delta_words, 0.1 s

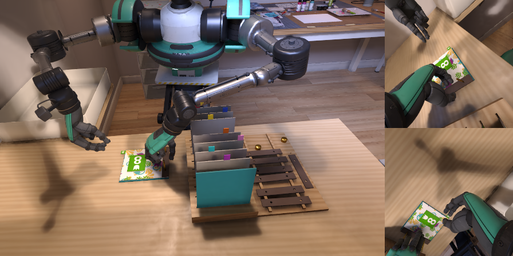R -287 478 515, 74 67 5, -66 74 -6, 11, tips 15 34 124, 24 60 126, 6 60 125, -10 41 66, -22 40 59. L -106 547 514, 15 99 2, 99 -15 6, 24, tips 15 -28 124, 24 -66 125, 7 -67 125, -10 -43 56, -22 -42 51. Base. Camera 570, -2 64 77, 100 3 0

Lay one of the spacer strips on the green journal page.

R right 1 up 1 away 1 ccw 1 open 1t500500500i500500500m500500500r500500500l500500500 L right 0 open 2t500502500i500497500m500499500r500500500l500500500 B500500500
